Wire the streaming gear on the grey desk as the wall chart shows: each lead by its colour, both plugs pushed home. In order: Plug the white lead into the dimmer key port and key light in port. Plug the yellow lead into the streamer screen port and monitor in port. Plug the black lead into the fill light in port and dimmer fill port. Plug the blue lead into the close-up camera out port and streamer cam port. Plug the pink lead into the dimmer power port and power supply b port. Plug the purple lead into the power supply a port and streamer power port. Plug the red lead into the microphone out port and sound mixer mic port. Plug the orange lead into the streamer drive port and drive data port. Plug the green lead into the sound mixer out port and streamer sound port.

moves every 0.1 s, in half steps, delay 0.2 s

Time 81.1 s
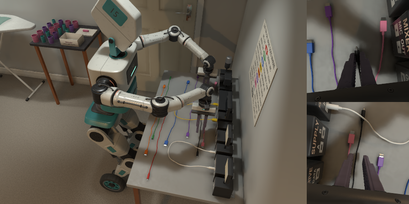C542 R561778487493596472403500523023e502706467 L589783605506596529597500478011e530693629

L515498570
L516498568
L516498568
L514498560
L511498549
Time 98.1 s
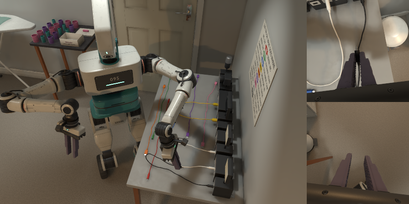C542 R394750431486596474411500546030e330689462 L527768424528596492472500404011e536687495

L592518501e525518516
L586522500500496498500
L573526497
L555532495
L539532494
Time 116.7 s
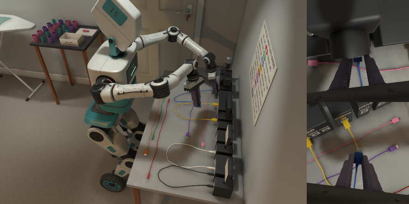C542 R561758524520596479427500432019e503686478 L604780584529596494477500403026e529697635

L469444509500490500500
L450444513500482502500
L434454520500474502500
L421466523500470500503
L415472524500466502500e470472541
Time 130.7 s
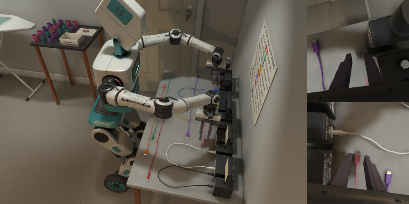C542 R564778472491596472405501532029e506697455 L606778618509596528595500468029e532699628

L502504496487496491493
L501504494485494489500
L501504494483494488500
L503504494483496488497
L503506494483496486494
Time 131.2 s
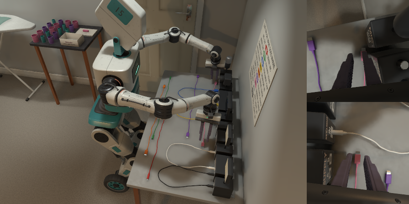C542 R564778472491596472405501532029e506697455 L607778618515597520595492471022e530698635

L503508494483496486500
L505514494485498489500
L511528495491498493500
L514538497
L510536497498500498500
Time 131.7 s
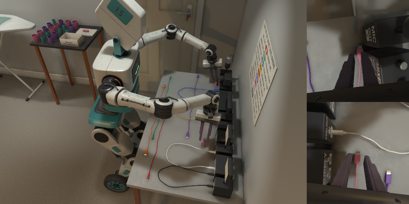C542 R564778472491596472405501532029e506697455 L608781616526596506594476477016e526698646

L502526498
L500512500
L496506502
L487504505
L477504508e490488517
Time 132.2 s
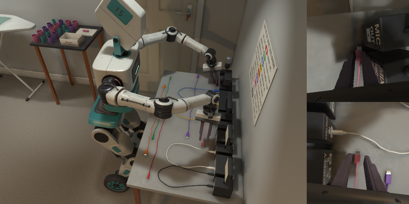C542 R564778472491596472405501532029e506697455 L610788615528596504594474478016e526702645

L471506507
L473500505
L479482506503502506500
L491466505507502509504
L500470500511504509500
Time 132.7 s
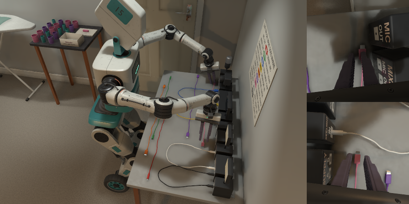C542 R564778472491596472405501532029e506697455 L605788616528596504594473478016e524700650

L504482496515506511507
L506486497517506514500
L508486499517508514503
L506486499517508514500
L506488499517508512500
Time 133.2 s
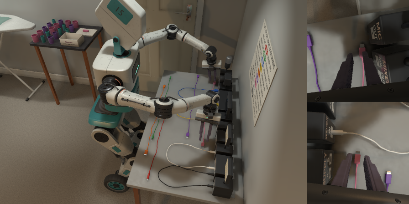C542 R564778472491596472405501532029e506697455 L605781617519597514595485472023e527697642

L506490499515506509500
L504492498511504507500
L502494498508502503500
L500498500502502500503
hold
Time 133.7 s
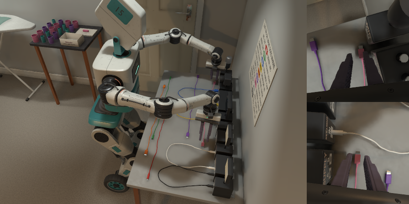C542 R564778472491596472405501532029e506697455 L606778616510596526593500464026e532698629

hold
hold
hold
hold
hold
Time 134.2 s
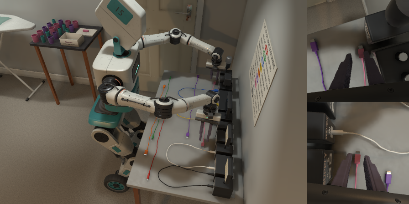C542 R564778472491596472405501532029e506697455 L606778616511596527593500463029e532698629

R500518504500496502500 L506516501499498494500
R501534508500494502500 L510532501497498490500
R501540508500494500500 L508540503499500492500
R501536506 L506536503499500494500
R500534502502498500500 L502532500
R500528500500500500471 L502526500500500498471
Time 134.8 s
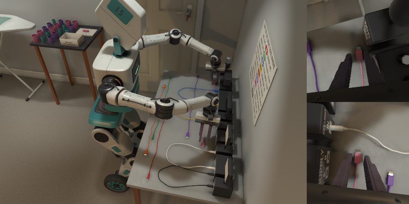C542 R565784474491596472404500529029e507700457 L608783616515595526593495464029e532700630

R500516500500500500500 L504518498
L504506496
R500502500 L504504498
hold
hold
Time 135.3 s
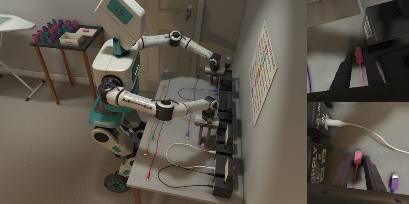C542 R564789474492596472404500528029e508703458 L608789616517595526593493465017e532703629

hold
hold
R501478508500498502500 L488484497500502500500
R500452516500496502500 L475464494
R492432523500494500500 L463448492500502500500
R473432526500492500500 L457448492500504502500
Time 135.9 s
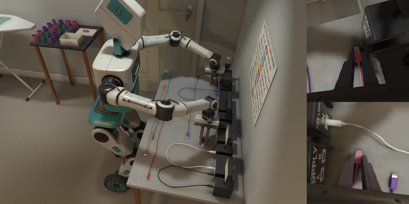C542 R565788474491596472404499527016e508702458 L608788616517595526593493464016e532702631

R449438527500490500500e479454470 L446450497500504504500
R427446527500488502500e472454461 L436452502500504504500e471458549
R413452524500486502500e468460459 L425454509500506504500e464458557
R409454523500486502500 L416456512
R409454525500488502500 L414460514502504504500
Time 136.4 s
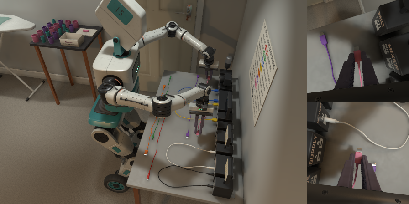C542 R554770482495596471402500518016e503690452 L594774615518595525592493460016e526690644

R411454526500488502500 L416460516501506506500
R411454526502486502500 L416458516501506506500
R409454523502486504500 L414458516502504504500
R409452523500486504500e477466490 L414460516502504504500
R412452520500484502500 L416460516502504504500e452490542
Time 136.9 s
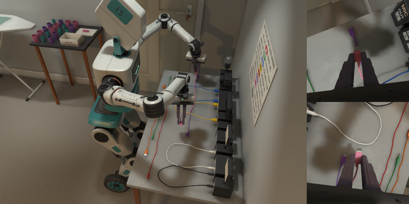C542 R530757489499596471400501505016e495682443 L571762618517595525589495455016e514684660

R425456503500478502500 L416458516501504506500e454490536
R445462483500472502500 L414458512503506506500e457496534
R478472460500466504500 L418460498504508504500e468494521
R508482442500464502500 L428460479502508504500
R523490432500464502500 L455468447502508504500
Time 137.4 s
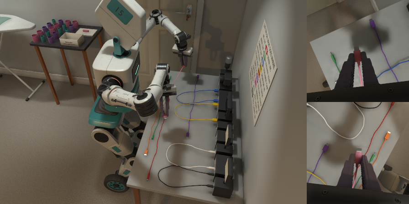C542 R509745491505596471401501485016e486674437 L548751622516595525587498450016e501682671

R525492432500464500500 L479480422502510504500
R529494432500464500500 L499488407500512504500e557454429
R530500435498464500500 L507490404498512502500e553458425
R536508439498464500500 L511492405498512500500e552468419
R544516444498464498500 L511494405498512500500e546472418
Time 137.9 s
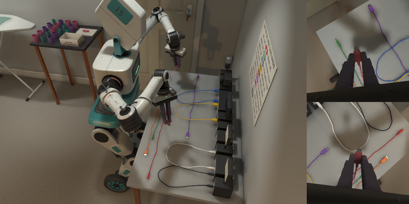C542 R513742473513596476412500452016e469682423 L537744607517595525582501442016e507674663

R551524447500466498500 L511494405498512500500
R555534451500466500500 L513496405498512500500
R563544456498466500500 L517502407498512500500
R568550460498466498500 L521506408498514500500
R570554465500468498500 L527512410500516498500
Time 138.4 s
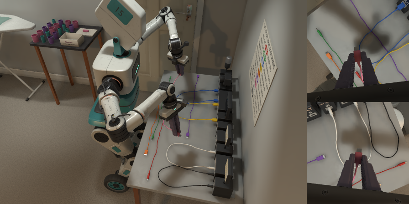C542 R526747457520596481433500426016e459690418 L540742581519595523575501434016e519666639

R570556467500468498500 L531518413500518498500e520506422
R569556469500468498500e520510506 L534524415498520500500e517512427
R569556469500470498500 L538530417498522500500
R569554471500472498500 L544536422498522498500
R565554474500476498500 L547540426498522498500
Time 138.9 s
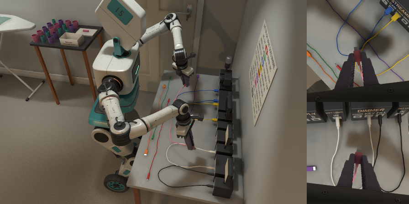C542 R544762447525596488459500409016e462695418 L547746556522596520564501423016e526668616

R556548481500484498500 L547540430498522498500
R545542488500490498500 L542538436498520500500
R535536495 L535530449498516500500
R526530497 L526522462498512498500
R516516500 L514510481
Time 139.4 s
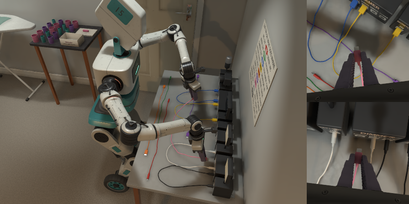C542 R560776440527596493477500403016e471699422 L559756535525596515547501412016e529678598

L505502494500502498500
hold
hold
L502500502
hold
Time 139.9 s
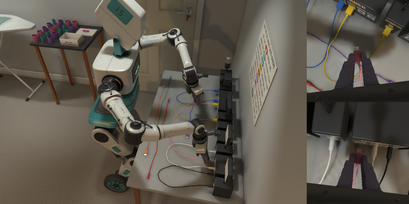C542 R564780439528596493477500403016e474701423 L562759530527595513542500409016e529681593

hold
L502500502
hold
hold
hold
R506500497
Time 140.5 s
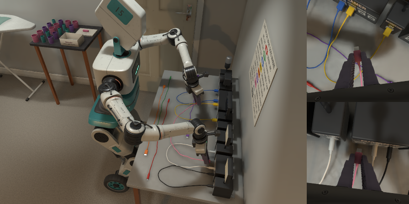C542 R564780439528596494477500403016e474701423 L563759530527595513543500410016e529681594

R513500495500498498500
R514500497
R514500497
R514498497
R514498497
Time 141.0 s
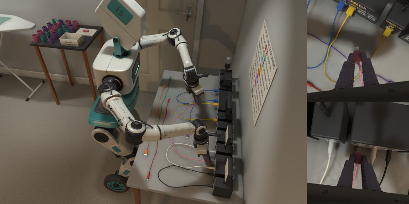C542 R566780439529596494478500402016e475701424 L563759530527595513543500410016e529681594

R518500496498502498500
R525500494499500494500
R529500493499500492500
R531500491
R529498493
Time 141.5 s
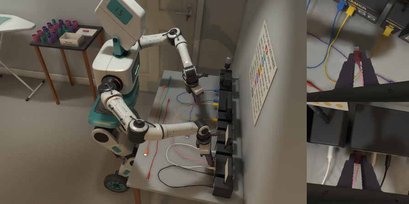C542 R569780438528596494478500403016e478702425 L562759530527595513543500410016e529681594

R527500493497500492500
R517500496497500492500
R506500499499498494500
R502500498
R498498500500500498500
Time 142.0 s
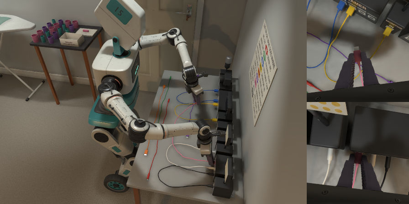C542 R570780438528596493477500403016e479702426 L562759530527595513543500410016e529681594

R498498500500500500500
hold
hold
R498498500500500500510
R498498500500500500507
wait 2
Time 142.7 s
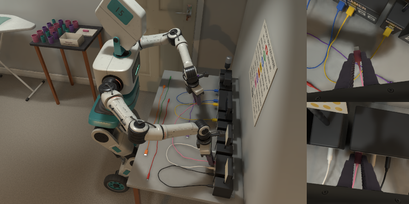C542 R570780438529595493477500403016e478702425 L563759530527595513543500410016e529681594

hold
hold
R498488502
R492462503e490480495
R479444510500506500500e481472490
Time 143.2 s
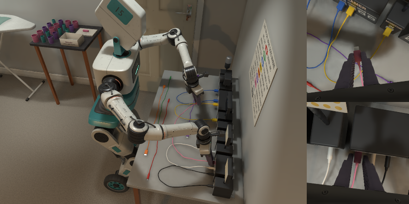C542 R569780438529595493477500403023e478702425 L563759530527595513543500410016e529681594

R460442522500516500500e473470487
R440448534500526502503e467478485
R430458541500532502500e471484487
R427464545502536500504e473482489
R425466547502536502500
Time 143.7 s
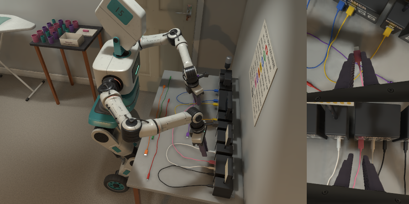C542 R559766444528595489464500407023e472695422 L563759530527596513543501410016e529681594

R423466547500536502500
R423466549500536502500
R425468547502536502500
R427468545502536502500
R436472540502532502503
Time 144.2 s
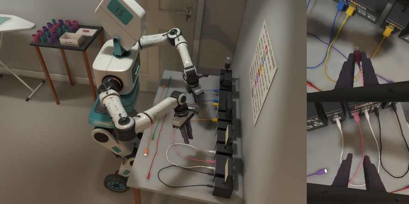C542 R538756457523595480435500424027e466691420 L563759530527596513543500410016e529681594

R451478531500524502500
R468488519500514502500
R487494509502506502500
R496500504502502502500
hold
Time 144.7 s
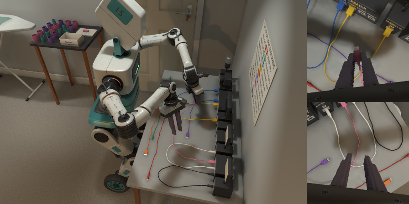C542 R525750465518595476420501441030e467688421 L563759530527595513543500410016e529681594

hold
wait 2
B500500497
B500500486
B500500471
R498500498 L498500498 B500500457
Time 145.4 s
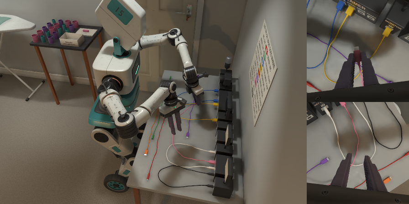C542 R524750465517596476419500442030e467688421 L563759530527596513542500409016e529681594

L498500496500502500500 B500500446
R500500498 B500500437
R500500498 B500500431
B500500430
R498500500 B500500431
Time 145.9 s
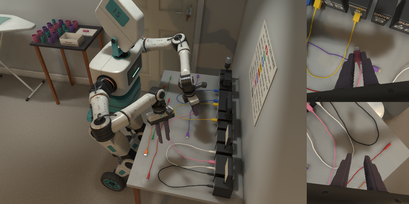C542 R505750449512596473409500459030e444688418 L555759505529596507523500403016e535681577

B500500436
B500500444
B500500456
R502498500 B500500469
B500500483
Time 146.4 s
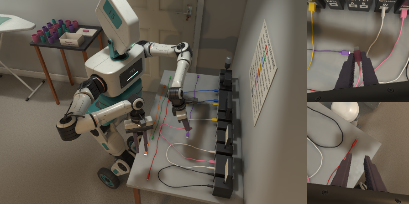C542 R478750435506596471402500482030e409688420 L540759477530596500499501400016e538681551

R504500502 L502500502
hold
hold
hold
hold
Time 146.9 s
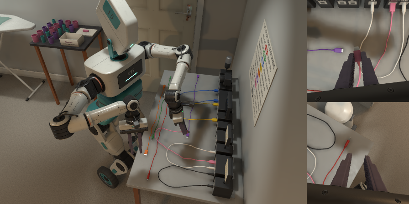C542 R473750433504596471401500486030e402688421 L537759473529596498494500400016e538681545

L520510500500504500500
L544520500500508500500
L562530502500510500500
L570534503500512500500
L574536501500512500500
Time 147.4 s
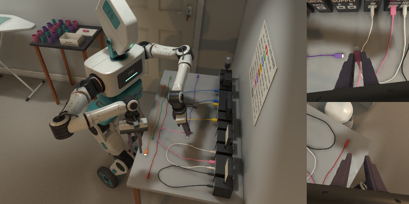C542 R473750433504596471401500486030e402688421 L543762473529596497490500400016e539682546

L574536501498512500500
L568538499498512500500
L560536498500510500500
L549534497
L537532495498502498500
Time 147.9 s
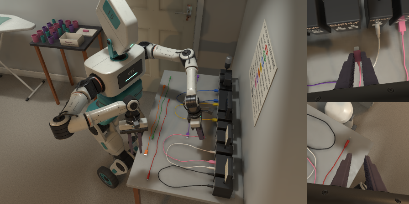C542 R473750433504596471401500486030e402688421 L563772473528596494479500402016e544690550

L529528495
L523524494
L510514497500500500500
hold
hold
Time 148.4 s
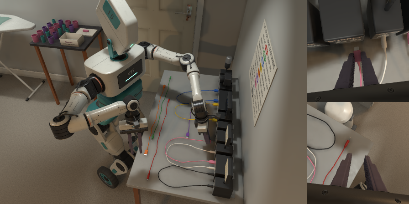C542 R473750433504596471401500486030e402688421 L571780472528596493477500403016e544697549

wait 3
L500500498
hold
L498500500
hold
hold
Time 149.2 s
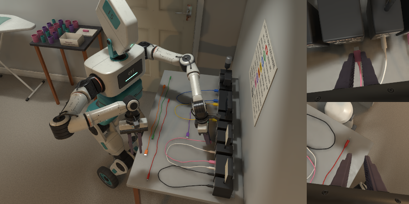C542 R473750433504596471401500486030e402688421 L571780471529596493477500403016e544698548

hold
L508500499
L516500498
L518500498
L516500498
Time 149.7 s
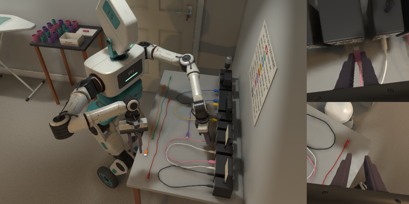C542 R473750433504596471401500486030e402688421 L573780471529596493477500403016e544698548

L514500497500500500500
L515500495
L521500494500500498500
L527502495499500494500
L535502493
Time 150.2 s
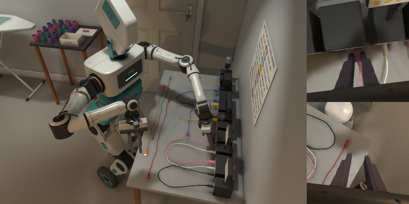C542 R473750433504596471401500486030e402688421 L576780471527596494477500403016e543699547

L541502492497500492500
L541502492
L529502495
L518502496497500494500
L508502499496500496500
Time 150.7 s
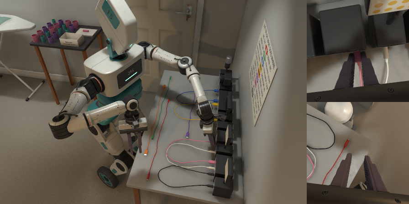C542 R472750433505596471401500486030e402688421 L577780470528596495477501403016e542700545

L504500500
L500500500498500500500
L500500500
hold
hold
